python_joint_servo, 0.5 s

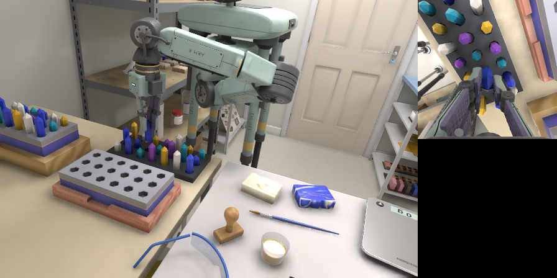R joints -59 110 62 119 58 103 43, 578 -45 1013, 0 0 -100, 93 -37 0, 16. Torso joints 602. Base. Camera 1185 398 1370, -82 -34 -47, -42 90 9
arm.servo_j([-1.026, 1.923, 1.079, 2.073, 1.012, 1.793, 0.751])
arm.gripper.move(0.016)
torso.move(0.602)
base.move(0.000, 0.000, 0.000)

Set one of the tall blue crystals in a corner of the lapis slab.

arm.servo_j([-0.989, 1.985, 1.161, 1.693, 1.087, 1.892, 0.886])
arm.gripper.move(0.012)
torso.move(0.601)
